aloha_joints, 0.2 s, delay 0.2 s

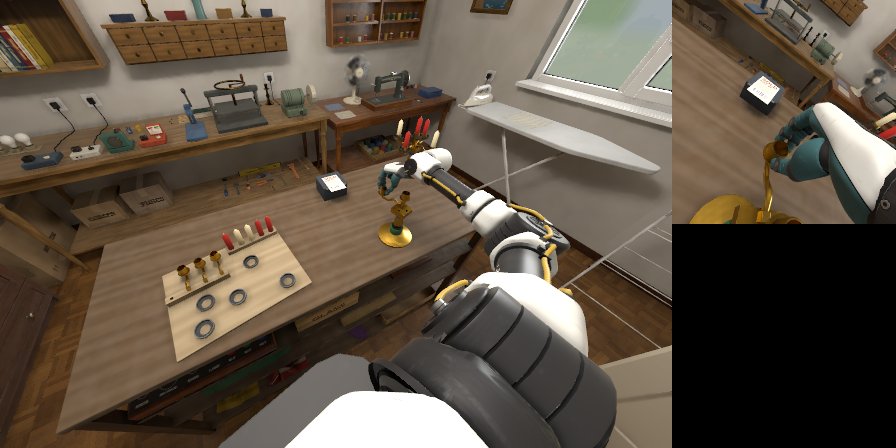R joints 6 69 81 76 -45 -4, 479 -610 185, 19 8 -98, 98 -11 18, 17, tips 14 32 126, 22 68 128, 3 61 128, -10 40 66, -21 39 60. Torso joints 442. Base. Head -37 46. Camera 55 -56 696, 55 -42 -72, -61 -79 0
[0.099, 1.196, 1.410, 1.328, -0.786, -0.071, 0.18, 0.014, 0.032, 0.126, 0.022, 0.068, 0.128, 0.003, 0.061, 0.128, -0.010, 0.040, 0.066, -0.021, 0.039, 0.060, 0.442, 0.000, 0.000, 0.000, -0.653, 0.800]

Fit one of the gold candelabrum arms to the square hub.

[0.084, 1.194, 1.403, 1.345, -0.758, -0.086, 0.03, 0.015, 0.045, 0.122, 0.021, 0.056, 0.126, 0.004, 0.052, 0.124, -0.010, 0.040, 0.066, -0.021, 0.039, 0.059, 0.442, 0.000, 0.000, 0.000, -0.652, 0.800]
